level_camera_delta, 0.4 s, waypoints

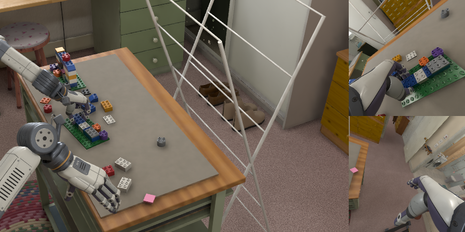R -166 919 857, 0 100 0, 100 0 -9, 96, tips 15 -12 123, 21 106 124, 4 106 125, -13 107 122, -28 104 102. L -313 1177 1497, -1 100 0, -78 -1 -63, 27, tips 14 -26 124, 23 -67 125, 6 -67 125, -10 -42 57, -22 -42 51. Base. Camera 1214, 2 61 79, 100 -4 0

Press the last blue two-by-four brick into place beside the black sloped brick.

R501500501500500500500 L500498500500500501513t500505500i500494500m500494500r500501504l501501504 B500500500
